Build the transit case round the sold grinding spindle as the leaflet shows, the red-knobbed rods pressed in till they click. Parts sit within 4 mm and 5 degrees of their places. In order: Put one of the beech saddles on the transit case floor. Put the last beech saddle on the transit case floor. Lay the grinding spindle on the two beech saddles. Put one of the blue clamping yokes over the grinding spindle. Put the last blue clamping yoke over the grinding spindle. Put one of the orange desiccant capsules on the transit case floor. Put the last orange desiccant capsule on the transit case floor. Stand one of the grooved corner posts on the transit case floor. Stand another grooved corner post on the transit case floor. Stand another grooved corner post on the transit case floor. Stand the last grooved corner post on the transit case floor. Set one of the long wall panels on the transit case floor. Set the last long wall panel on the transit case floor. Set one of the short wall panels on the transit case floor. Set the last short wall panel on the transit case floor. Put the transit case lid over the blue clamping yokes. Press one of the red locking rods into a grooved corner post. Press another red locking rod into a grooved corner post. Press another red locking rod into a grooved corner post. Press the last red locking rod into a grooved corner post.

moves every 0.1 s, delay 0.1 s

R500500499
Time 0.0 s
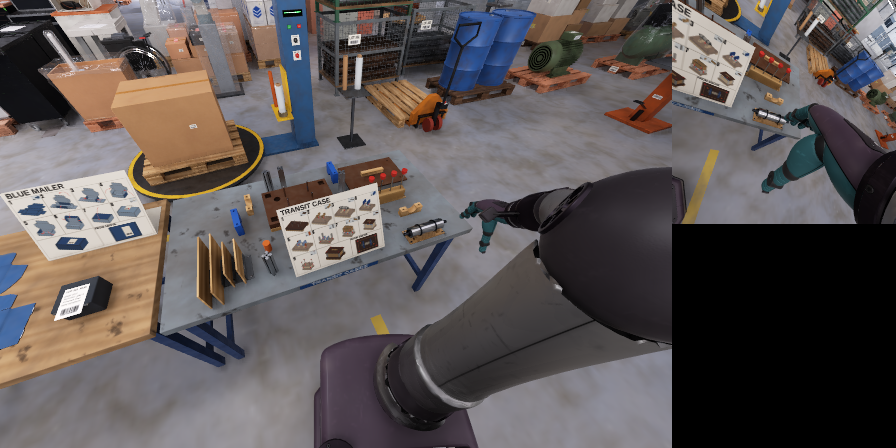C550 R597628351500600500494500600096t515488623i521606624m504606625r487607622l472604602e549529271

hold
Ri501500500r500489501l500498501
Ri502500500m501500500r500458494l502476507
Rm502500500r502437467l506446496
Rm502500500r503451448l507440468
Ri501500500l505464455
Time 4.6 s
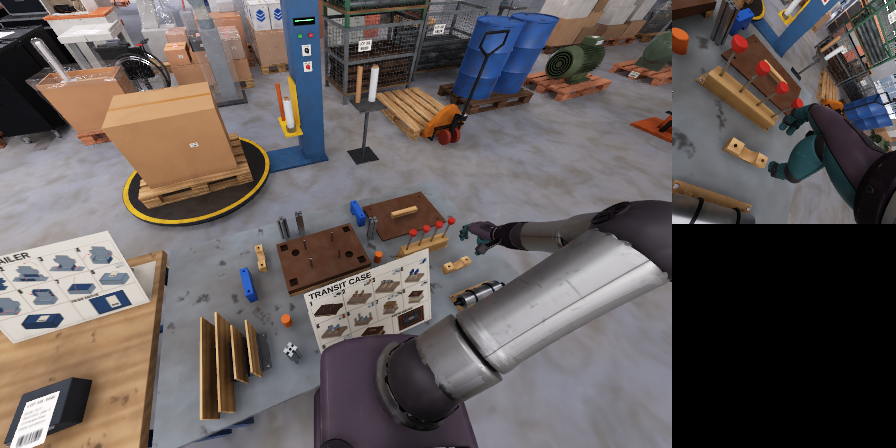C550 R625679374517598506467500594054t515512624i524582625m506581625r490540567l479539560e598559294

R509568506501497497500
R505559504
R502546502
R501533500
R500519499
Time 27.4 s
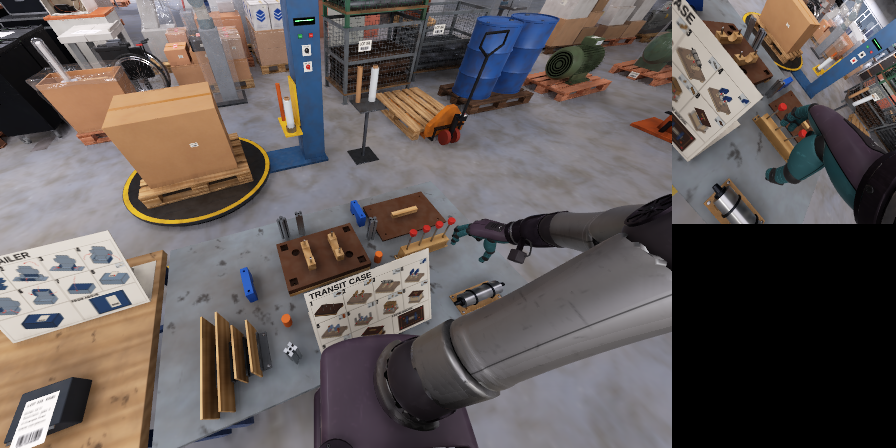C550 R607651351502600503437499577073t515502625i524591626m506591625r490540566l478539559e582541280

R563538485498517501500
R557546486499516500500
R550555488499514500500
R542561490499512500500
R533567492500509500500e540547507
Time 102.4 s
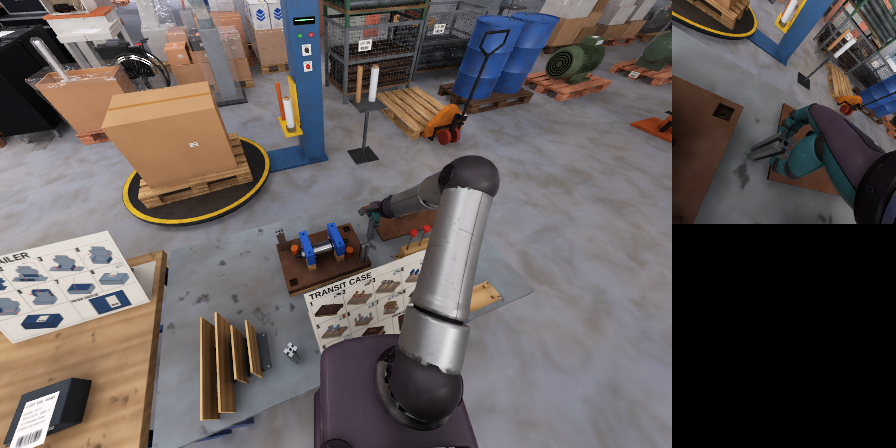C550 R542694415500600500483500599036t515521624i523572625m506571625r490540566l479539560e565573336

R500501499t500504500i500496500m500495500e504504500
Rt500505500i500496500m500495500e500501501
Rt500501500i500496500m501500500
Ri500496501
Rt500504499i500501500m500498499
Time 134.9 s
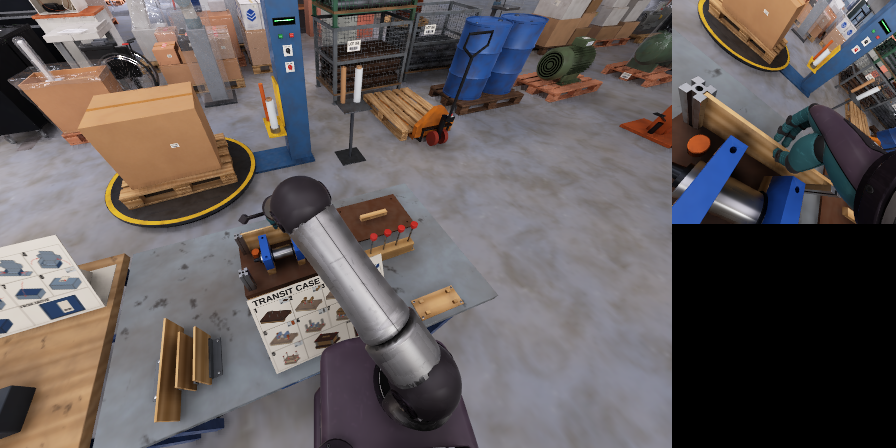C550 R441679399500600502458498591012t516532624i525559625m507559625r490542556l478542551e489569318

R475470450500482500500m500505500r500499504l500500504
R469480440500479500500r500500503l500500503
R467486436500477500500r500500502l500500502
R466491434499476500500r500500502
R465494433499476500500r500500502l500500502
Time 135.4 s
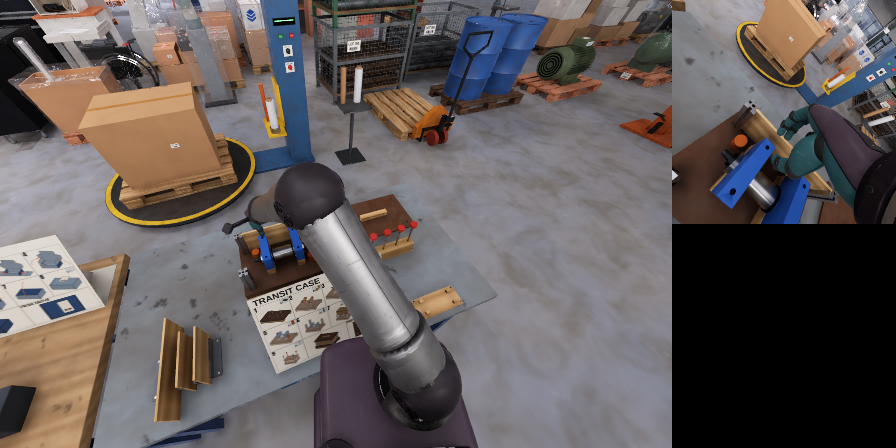C550 R430668380500600503438498578032t515524624i524570625m507570625r490540563l478540557e494557311

R466497433499476500500r500500502
R465500433499476500500r500500502
R465501433499476500500l501499501
R466503434499476500500
R466504434499476500500
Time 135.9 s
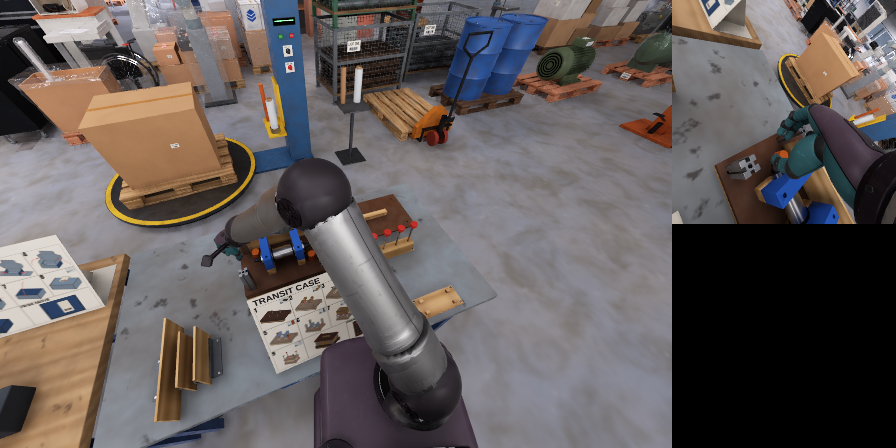C550 R416667353500600502415499552032t515524624i524570625m507570625r490540566l478539559e496554308

R466506434499477501500
R466507434499477501500
R466508433499477500500
R466509433500476500500
R466511434500476500500
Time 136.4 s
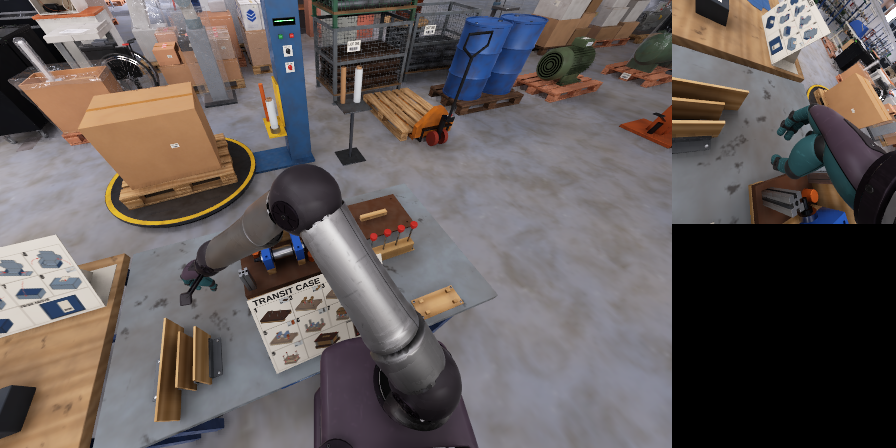C550 R401670326499600501402499521032t515524624i524570625m507570625r490540566l479539560e492558309

R466512435500476500500
R466514435499477500500e476533509
R467517435499477500500
R468520437499478500500
R472523444500480500500
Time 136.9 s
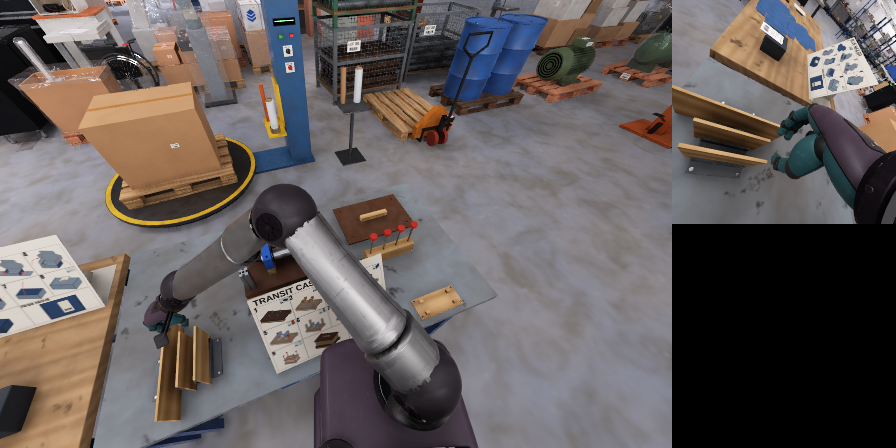C550 R387676299500600500401500487032t515524624i524570625m507570625r490540566l479539560e483569312

R477524453500484500500
R484524468500489501500
R491522480499493501500
R497515491
hold
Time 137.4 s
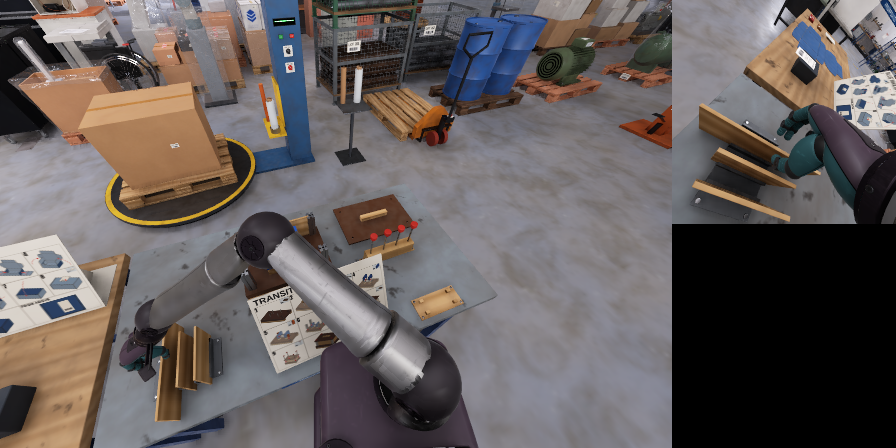C550 R378686281500600500406501466032t515524624i524570625m507570625r490540566l479539560e473584311

R501502498
hold
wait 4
R501498500
hold
hold
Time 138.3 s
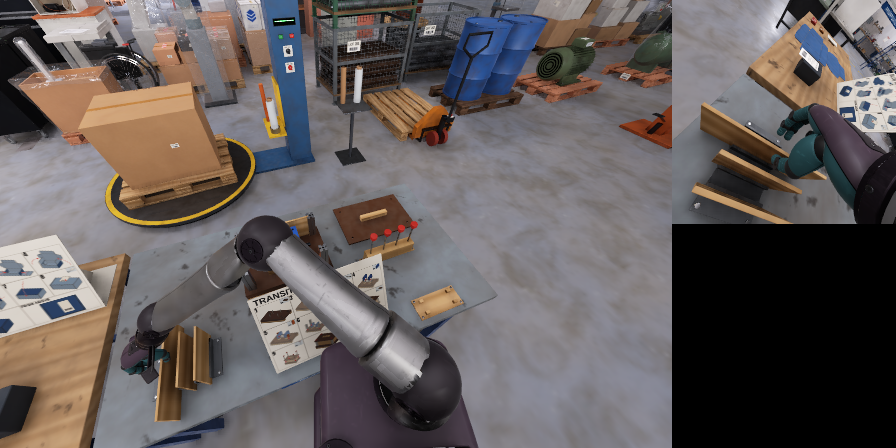C550 R377688280500600500407500464032t515524624i524570625m507570625r490540566l479539560e472586311

hold
R500506499501500500500t500504500i500496500m500495500
R500513499
R500519499i500496500m500495500
R501519500t500503500i500496500m500495500
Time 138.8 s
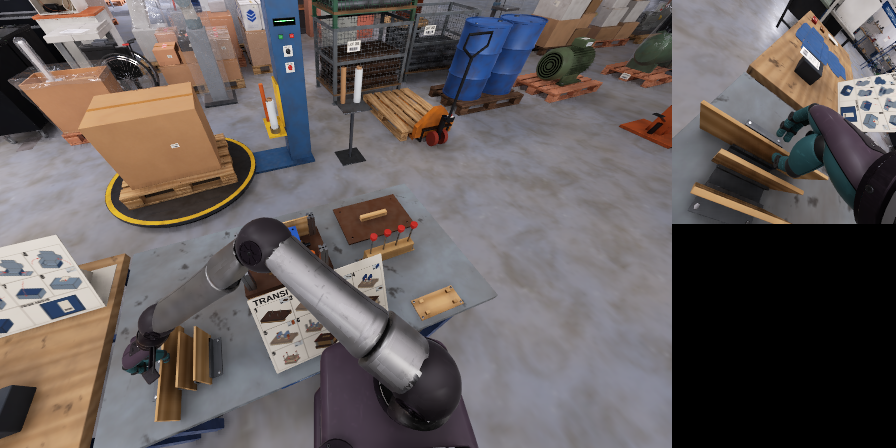C550 R377691280500600500407500464024t515527624i524567625m507566625r490540566l479539560e472587311

R501516500i500496500m500495500
R501511500t500503500i500496500m500495500
Rt500503500i500496500m500495500
Rt500503500i500496500m500495500
R501500499t500503500i500496500m500495500
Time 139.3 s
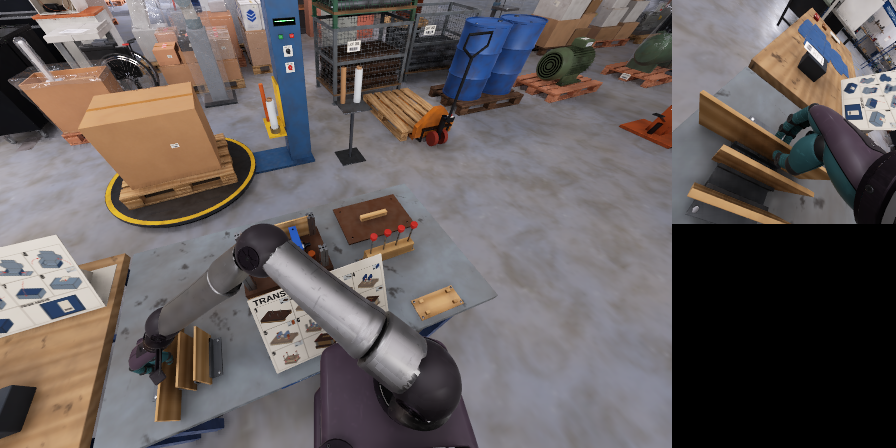C550 R377696281500600500407500464014t515531624i524560625m507558625r490540566l479539560e470591311

Rt500503500i500496500m500494500
Rt500504500i500496500m500495499
Rt500504500i500495500
Rt500499500i500495500m499499499
Rt500501500i500498500
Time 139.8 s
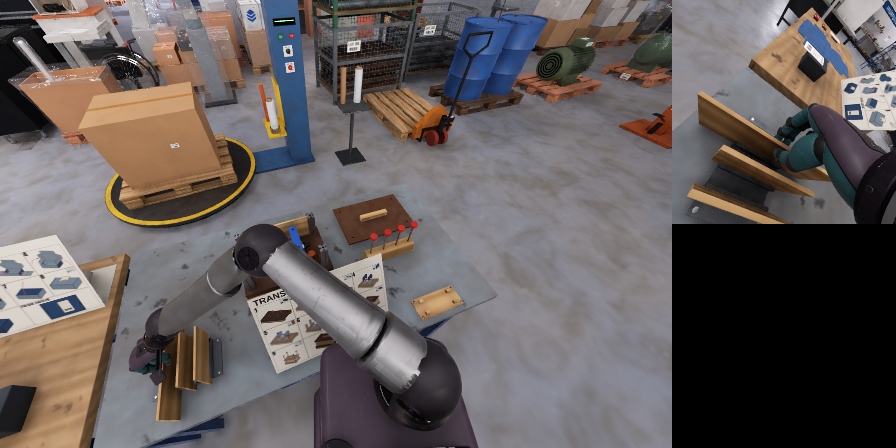C550 R377696281500600500407500464004t515534624i524554625m507553626r490540566l479539560e470591311

Rt501508498i499498499m499495498r500500499l500500499
R502498499t501516495i498496498m500493497r500500497l500500497
R502491499t502520493i498493497m499491496l501500497
R501481499t502518493r500500497
R501466499i498492497m499489495r500500497l501501497
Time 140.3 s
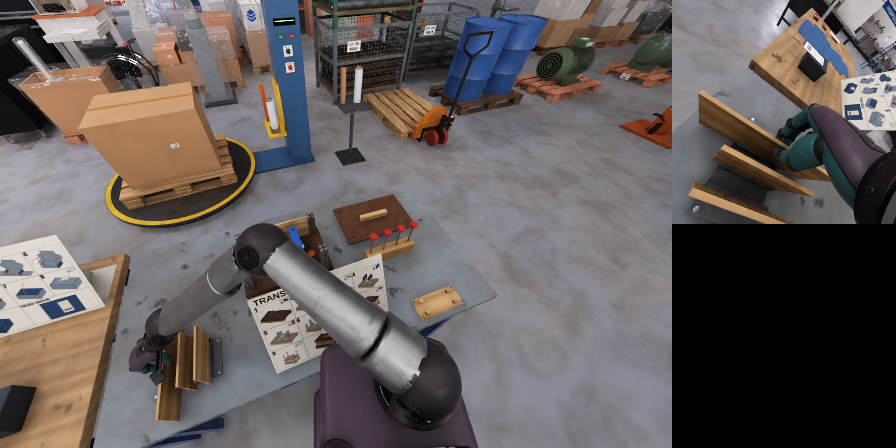C550 R377695281500600500407500464002t515536624i523553625m506552625r490540563l479539557e470591311

R502453500500501500500
R504440503500502500500t501517494r500500497l500500498
R508432506500504500500m499490495r500501497l500500498
R514430512500508500500
R521432519500511500500
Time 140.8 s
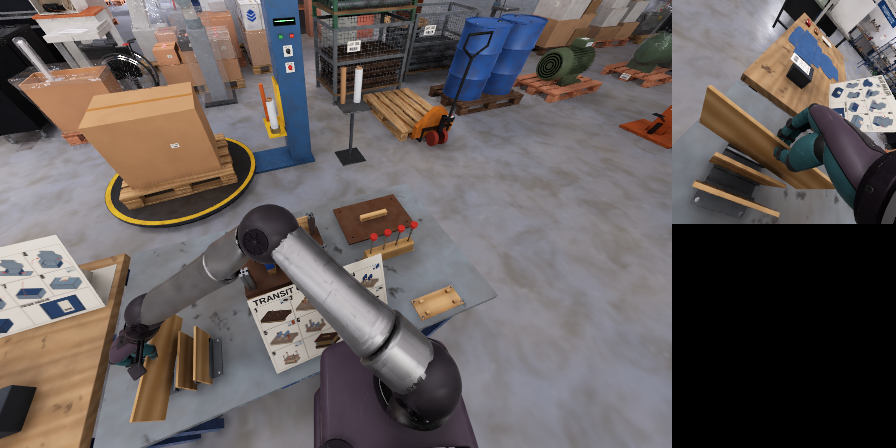C550 R378674282500600500406500467001t516536624i523553625m506551626r490540559l479540553e476578310

R529438527500516499500r499501498l500501498
R535444532500519499500
R540452537500522500500
R543460540500523500500t500517494i499492496r500502499l500501499
R545467543500524500500
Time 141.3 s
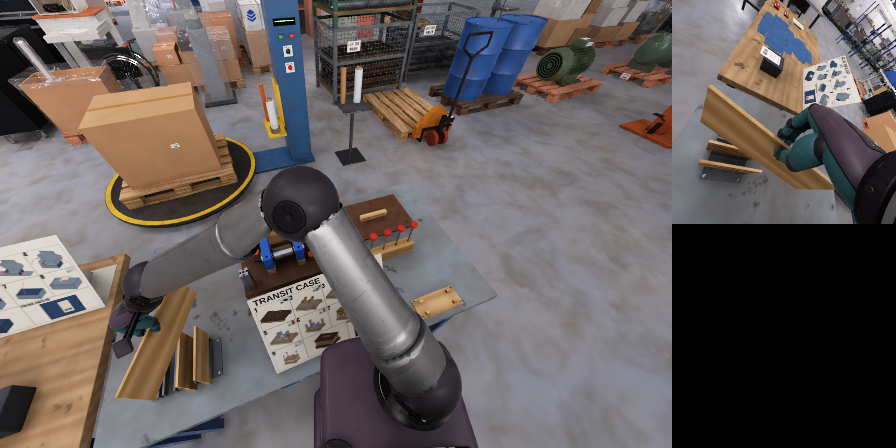C550 R390650294500600500400500492001t516536624i523553625m506551626r490541556l478541551e492555306

R547472544500525499500
R548477545500526499500
R549481546500527500500
R549486546501527500500
R549489547501527500500
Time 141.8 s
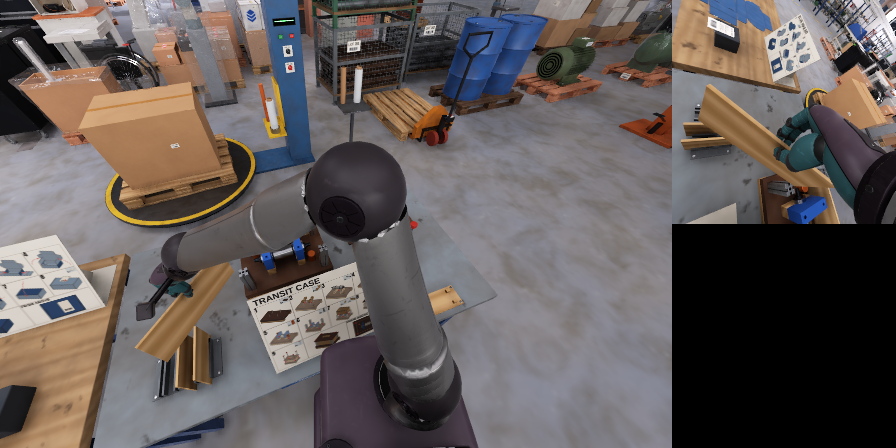C550 R409640313500600500404500528001t515536624i524553625m506551626r490543556l478542551e508540295

R549493547501527499500
R549495547500527499500
R550498547500527499500
R549501547500527500500
R550504547501527500500
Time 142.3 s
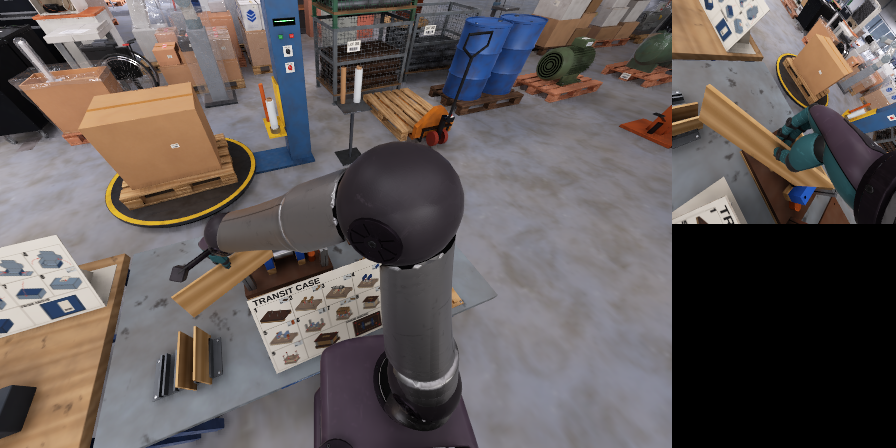C550 R429638333500600500422500563001t515536624i524553625m506551626r490543556l478542551e516535286

R549508547501527500500t499517494e499500495
R549511546501527500500e494502499
R547515544500526500500e489504502
R542520539500523500500
R534524532500519500500
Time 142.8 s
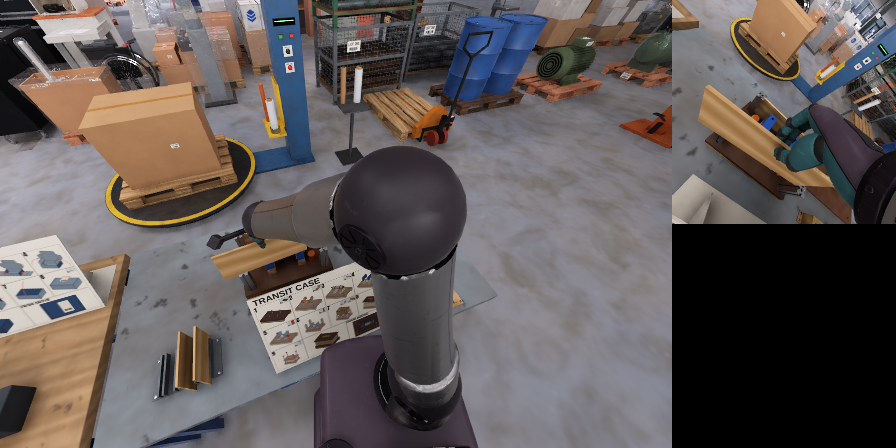C550 R449643353500600500451500587001t515536624i524553625m506551626r490543556l478542551e515534283

R522525520501512499500
R513522511
R506514503
R503507500500501500500
hold
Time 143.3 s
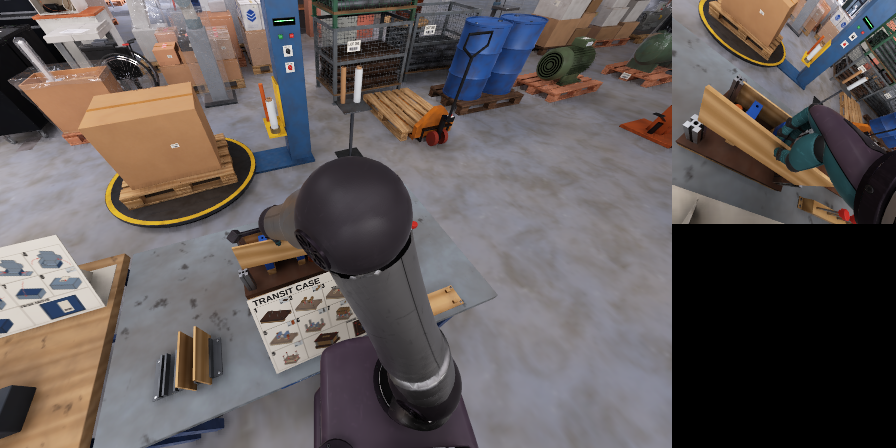C550 R456652360501600500464500593001t515536624i524553625m506551626r490543556l478542551e507538285

hold
hold
R501499500502498499500
R501499500504496499500
R501499500505495498500
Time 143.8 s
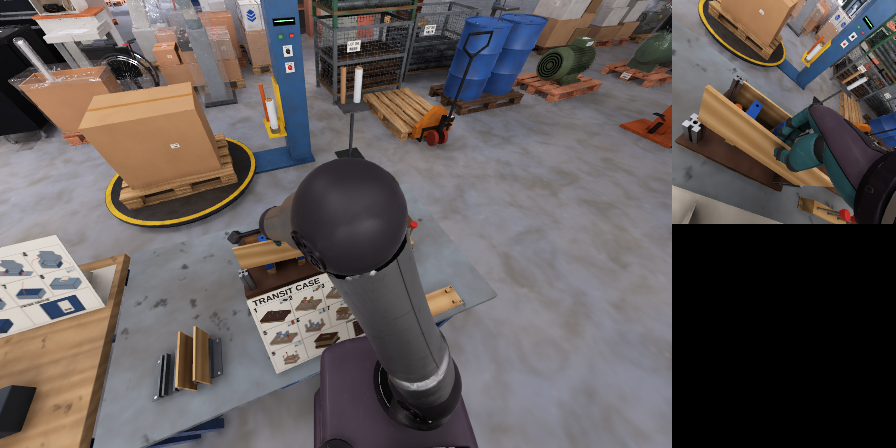C550 R456653360501600502463499593001t515536624i524553625m506551626r490543556l478542551e505538285

R500499500504495498500
R500499500503496499500t499517494i498493498m499490494
hold
hold
R502499499
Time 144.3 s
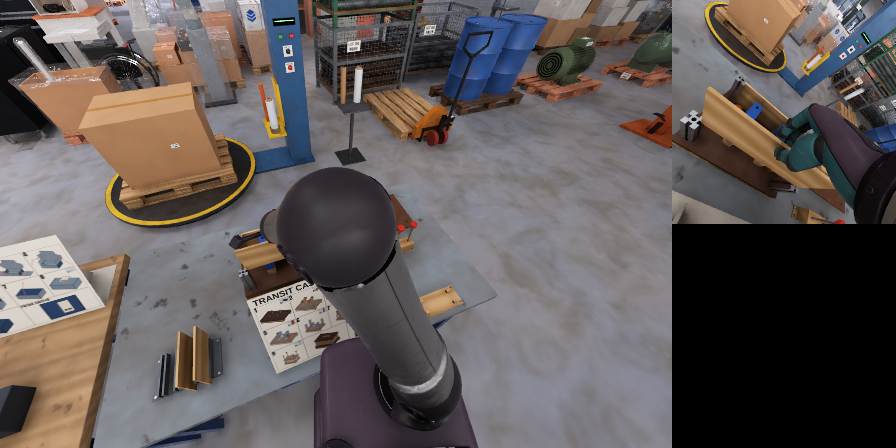C550 R456653361503600506458496591001t515536624i523553625m505551625r490543556l478542551e503539283

hold
hold
hold
R501500498499499502500
R502501498499498504500
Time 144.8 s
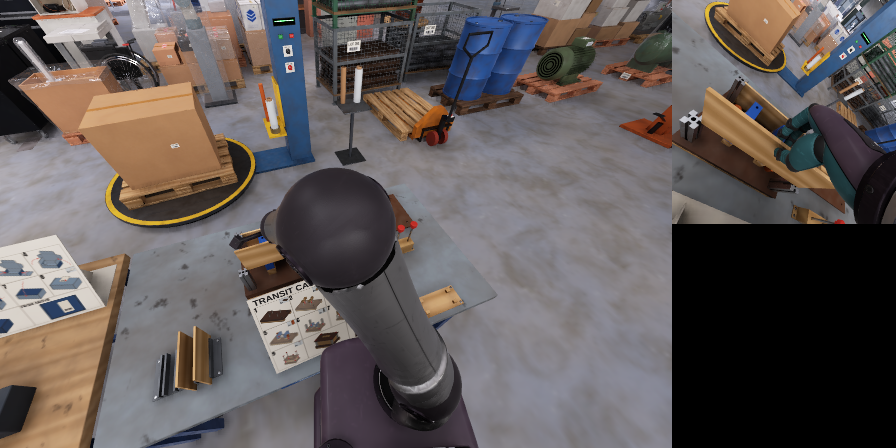C550 R456653361502600506458496591001t515536624i523553625m505551625r490543556l478542551e503539283

R502501499499498504500
R502502499499498504500t498518494i499493497m501490494
R501502499
R501503499
R501503499m498491495
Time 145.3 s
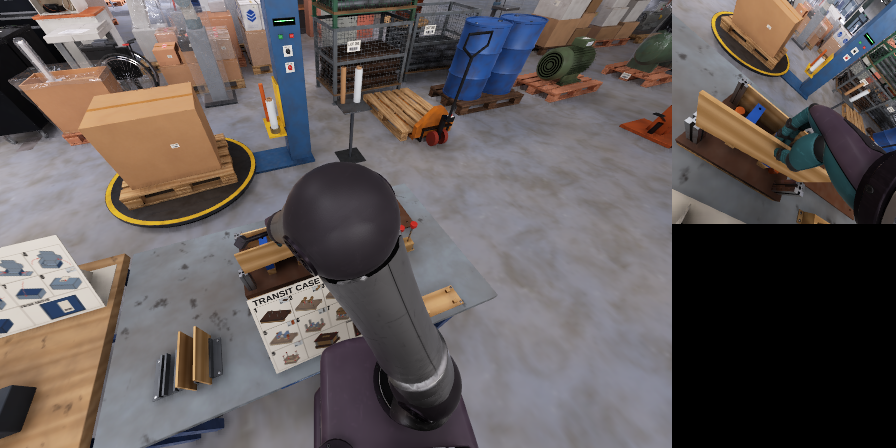C550 R456654361498600504456495590001t514535624i524552625m508552625r490543556l478542551e504538285

R501504499
R501505499
R501505499
R501504499t500517493m498489494
hold
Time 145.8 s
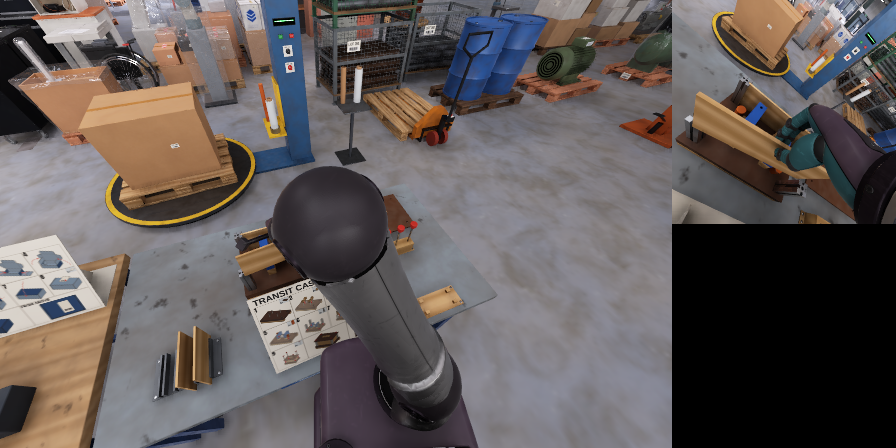C550 R456656361497600504456495590001t514536624i524552625m507552626r490543556l478542551e501540285

hold
R502499499
hold
hold
R501494499
R501490499
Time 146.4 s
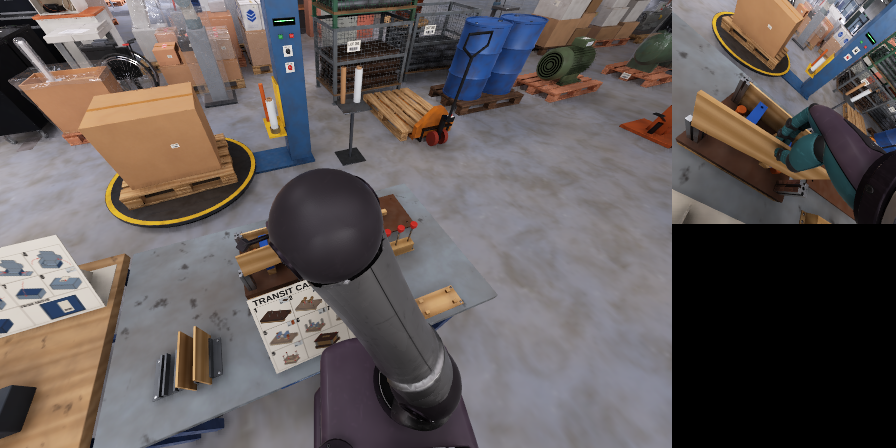C550 R456657361497600504456495590001t514536624i524552625m507552626r490543556l478542551e501540284

R501487499
R501487499
hold
R501495499
hold
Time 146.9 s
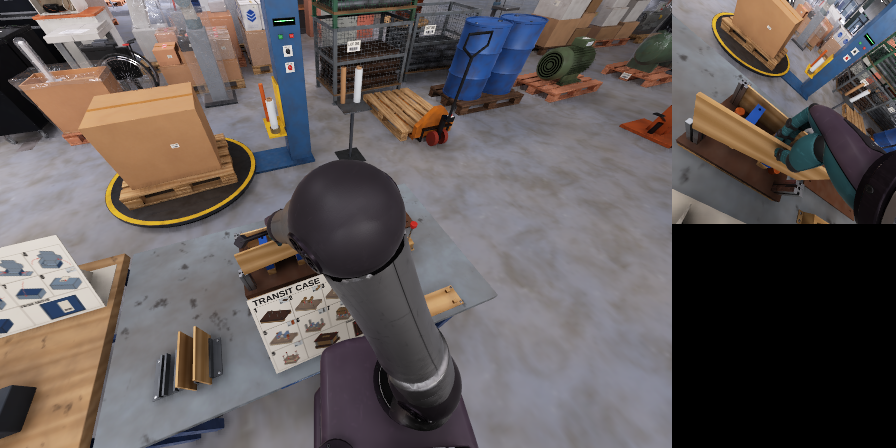C550 R456653361497600504456495590001t514536624i524552625m507552626r490543556l478542551e505538285

Rt501518494i498495498
hold
hold
R501499499500504499500
R501499499501507498500
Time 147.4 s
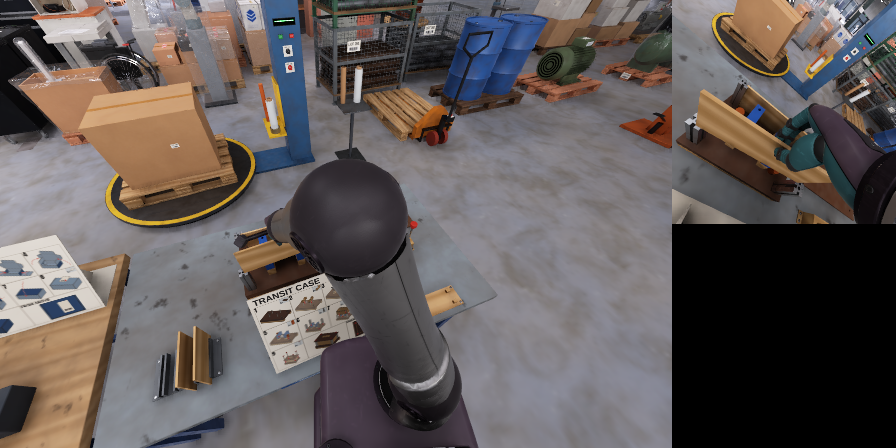C550 R456653361497600504456495590001t514536624i523553625m507552626r490543556l478542551e506538285

R501499498501510497500
R500499498502510497500
hold
hold
Rt501517494m498488493
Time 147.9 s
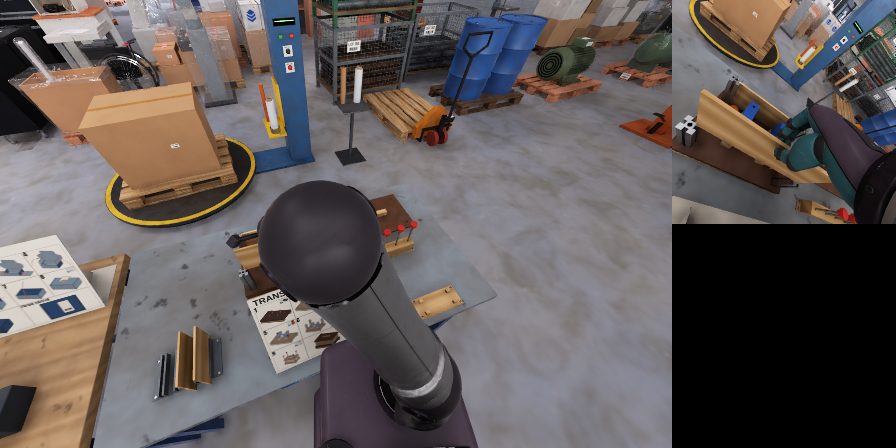C550 R456653361502600506466495594001t515536624i523553625m507552626r490543556l478542551e500539280

hold
hold
R502500499499498500500
R502500500499497501500
R502501500499496501500
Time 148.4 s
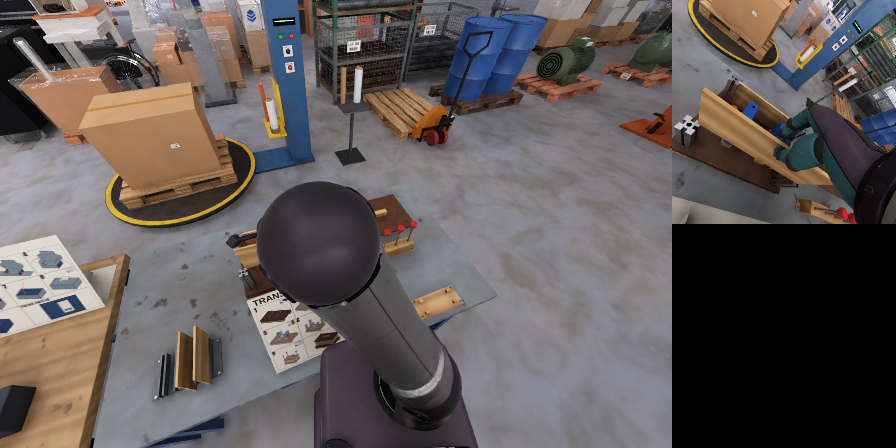C550 R456653361502600506466495594001t515536624i523553625m509551625r490543556l478542551e500540280

R502501500499496501500
R502502499
R502502500
R501504499
R501505499
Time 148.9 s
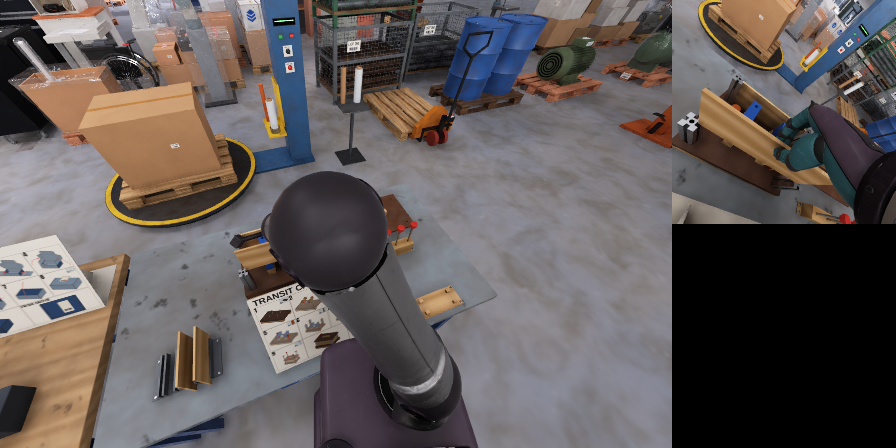C550 R456654361501600504462496593001t515536624i523553625m509551625r490543556l478542551e502539282

R501505499
R502506499
hold
hold
hold
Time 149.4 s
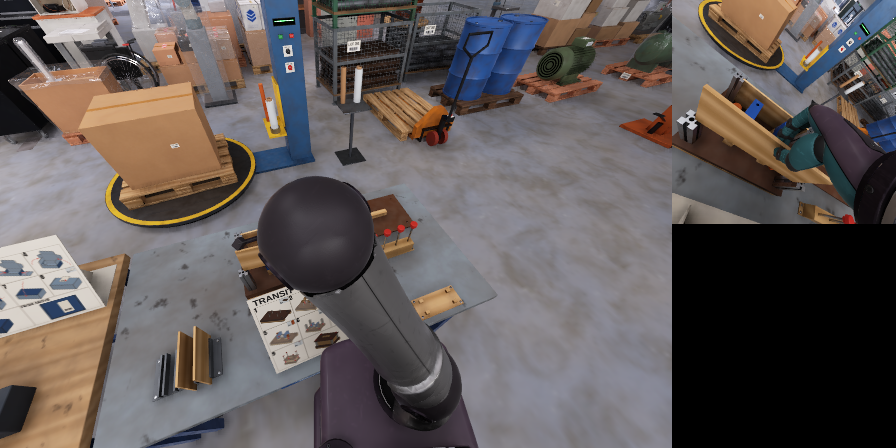C550 R456657361500600504462496593001t515536624i523553625m509552625r490543556l478542551e499541283

hold
R501495498
R501491499
R501487499
R501487499
Ri500495498m496487493
hold
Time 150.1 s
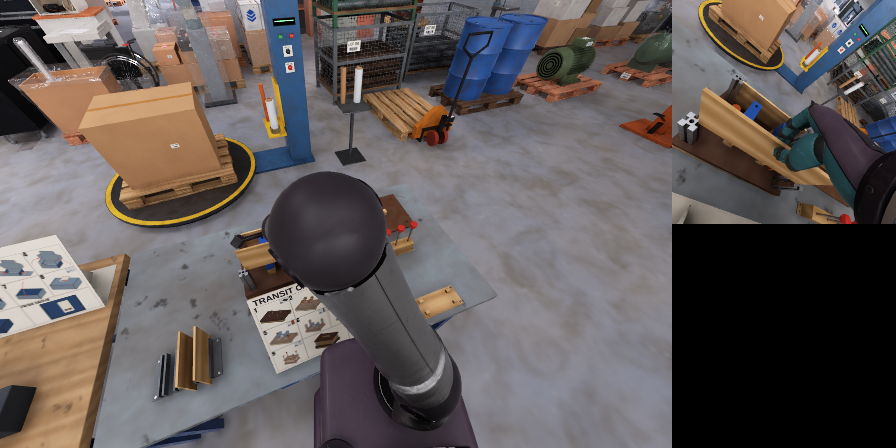C550 R456654361501600504462496593001t515536624i523553625m509551625r490543556l478542551e502539283

hold
hold
R501499499500499500500
R501500499500498499500
R501501498
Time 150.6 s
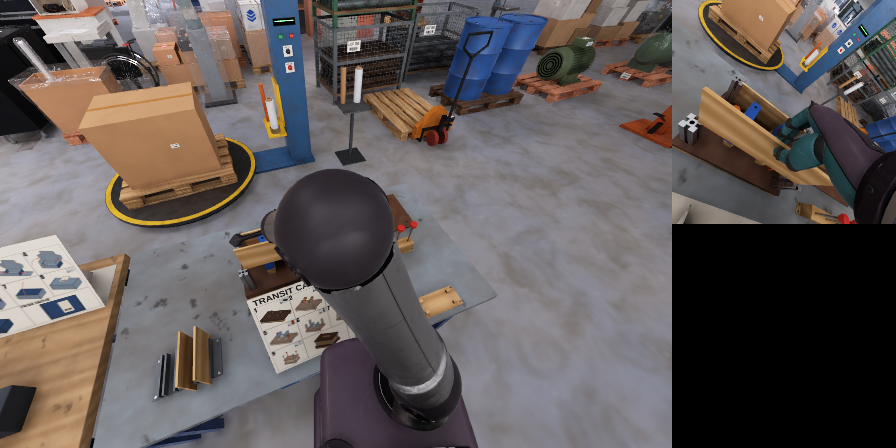C550 R456653361501600504462496592001t516535624i524553625m509551625r490543556l478542551e503539283

R501501498499498499500t500518493i499496498
R501502498
R501502499
R501503499
R501504499
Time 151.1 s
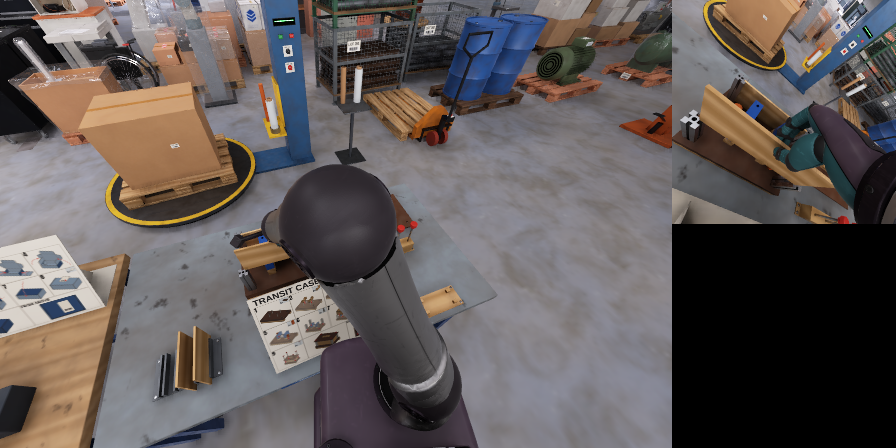C550 R456654361502600504460497592001t516536624i524553625m509551625r490543556l478542551e503539284

R501505499
R501506499
R501506499
hold
R502506499500500500500
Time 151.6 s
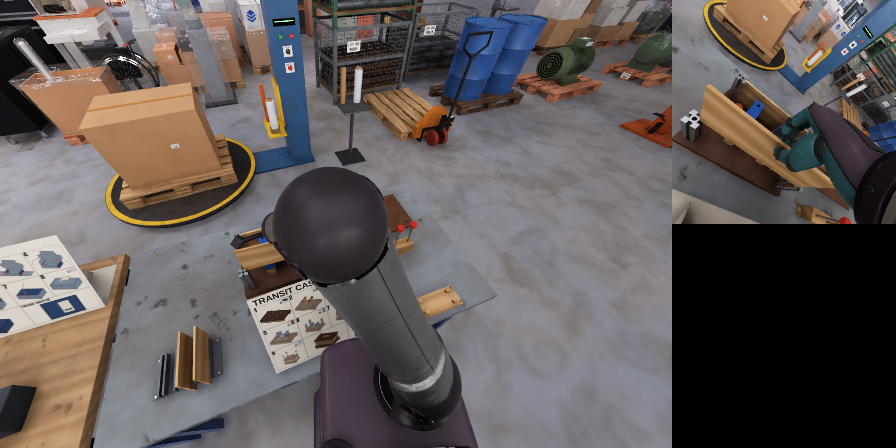C550 R456655361501600504460497592001t516536624i524553625m508551625r490543556l478542551e502540285

hold
hold
hold
R502501499
R502497499
R502493499
